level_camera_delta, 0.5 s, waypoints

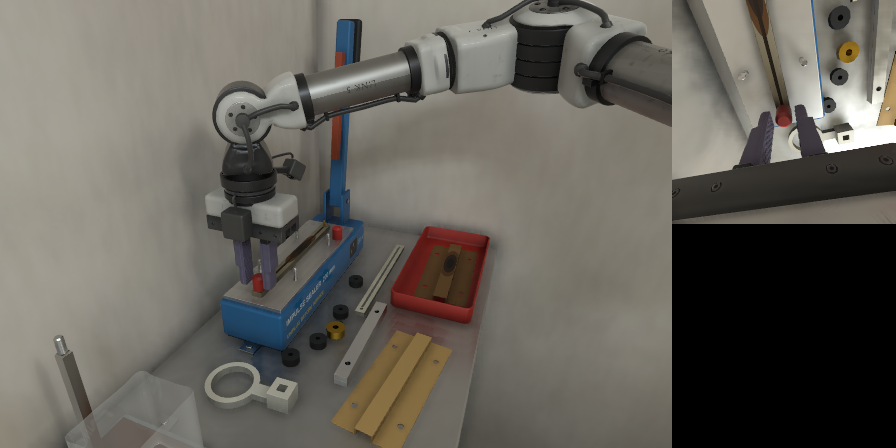R -108 329 523, 0 100 0, 92 0 -38, 26. Base. Camera 428, 0 43 90, 100 0 0

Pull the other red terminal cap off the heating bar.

R500498499499500500483 B500500500
